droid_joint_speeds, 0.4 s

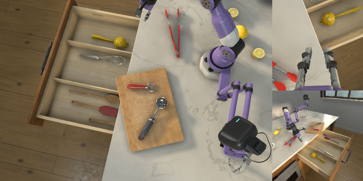R joints 29 41 75 -23 56 98, 402 -149 238, 20 14 -97, 94 -30 15, 27. Camera 296 452 1161, 6 -24 -97, -98 -21 -1

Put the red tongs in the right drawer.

[0.30, -0.17, 0.14, -0.02, 0.44, -0.85, 0.67]
